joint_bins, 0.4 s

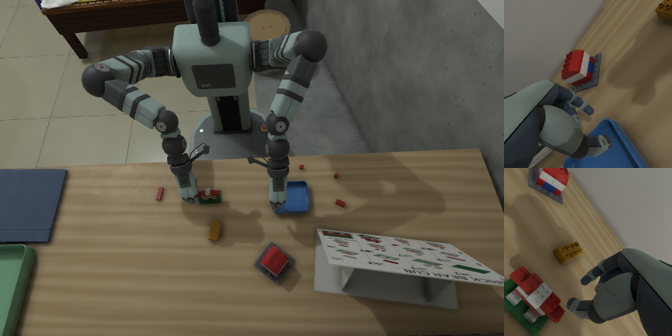R joints 130 20 60 101 52 4 -16, 559 -56 76, 5 7 -100, 99 14 6, 12, tips 13 22 104, 13 58 105, 5 36 61, -8 34 55. L joints 145 20 25 104 29 -1 -14, 580 196 63, 5 0 -100, -100 0 -5, 21, tips 12 -15 104, 13 -62 105, 5 -36 62, -8 -34 55. Torso joints 534. Base. Camera 911 158 1037, -42 -3 -91, 2 100 -4

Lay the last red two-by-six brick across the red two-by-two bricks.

127 179 117 139 88 99 25 50 128 128 128 128 128 128 128 128 127 128 128 128 128 128 128 128 128 129 128 67 128 128 128 128 128 128 128 128 128 128 128 128 129 128 128 128
